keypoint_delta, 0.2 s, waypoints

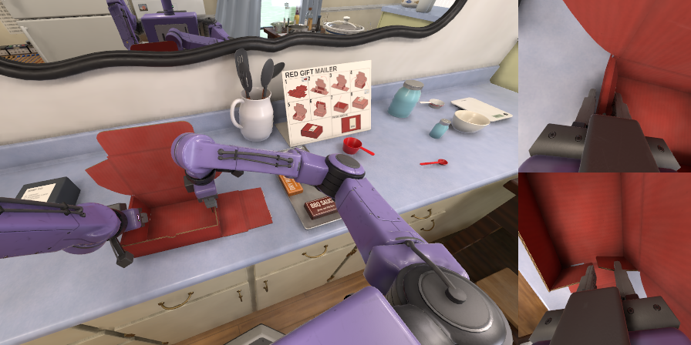R -147 475 354, -6 98 18, -30 -19 93, 35. L -359 515 302, -16 82 56, 95 -2 30, 32. Base. Camera 554, 0 72 69, 100 0 0

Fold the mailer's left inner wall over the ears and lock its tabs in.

R497509504503500494500500502 L496507503464501489525499508 B500500500
